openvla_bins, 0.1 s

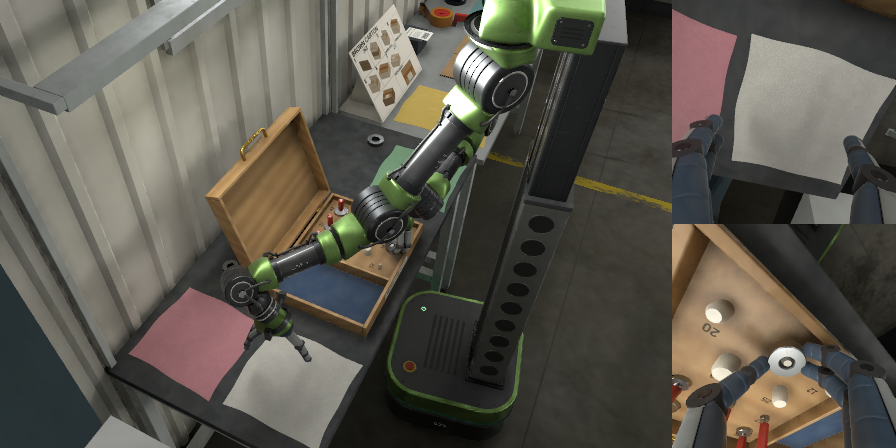R 164 57 1748, -18 73 66, 37 67 -64, 33, tips 0 -23 145, 12 28 146, -12 25 146. L -141 302 1440, 0 69 73, 96 20 -20, 126, tips 0 75 145, 12 -74 147, -12 -74 147. Base. Camera 1357, 0 -69 -73

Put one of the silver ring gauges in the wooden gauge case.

128 128 128 128 128 128 36 128 128 128 128 128 128 128 128 128 128 128 128 128 128 128 255 128 128 128 128 128 128 128 128 128 128 128 128
